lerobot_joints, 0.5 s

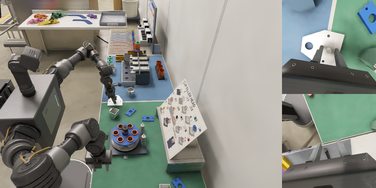R joints 134 44 -121 130 -72 25 -96, 411 -300 1018, 0 0 -100, 100 -5 0, 48. L joints 105 64 -124 125 -60 -19 -36, 445 399 826, 26 -1 -97, -4 -100 0, 37. Torso joints 673. Base. Camera 538 -779 1869, 8 77 -64, 100 -8 3
{"right_j1.pos": 134.2, "right_j2.pos": 44.1, "right_j3.pos": -120.6, "right_j4.pos": 130.2, "right_j5.pos": -72.1, "right_j6.pos": 24.7, "right_j7.pos": -95.8, "right_grip.pos": 44, "left_j1.pos": 104.8, "left_j2.pos": 63.8, "left_j3.pos": -124.3, "left_j4.pos": 125.0, "left_j5.pos": -60.1, "left_j6.pos": -18.7, "left_j7.pos": -36.0, "left_grip.pos": 33, "t1.pos": 672.7, "forward.pos": 0.0, "left.pos": 0.0, "turn_left.pos": 0.0}

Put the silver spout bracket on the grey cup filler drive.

{"right_j1.pos": 134.2, "right_j2.pos": 44.1, "right_j3.pos": -120.6, "right_j4.pos": 130.2, "right_j5.pos": -72.1, "right_j6.pos": 24.7, "right_j7.pos": -95.8, "right_grip.pos": 44, "left_j1.pos": 104.5, "left_j2.pos": 63.8, "left_j3.pos": -124.3, "left_j4.pos": 124.9, "left_j5.pos": -59.9, "left_j6.pos": -19.0, "left_j7.pos": -36.0, "left_grip.pos": 0, "t1.pos": 672.7, "forward.pos": 0.0, "left.pos": 0.0, "turn_left.pos": 0.0}
